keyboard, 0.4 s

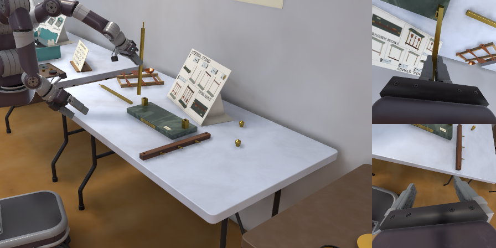R -417 687 1545, 65 71 28, 71 -44 -55, 94. L -215 605 1991, 50 77 40, -70 8 71, 13. Base. Camera 1622, 1 42 91, 100 -3 0

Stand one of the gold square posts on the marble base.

L> d13 f6 s7 i8 e4 l3 x13
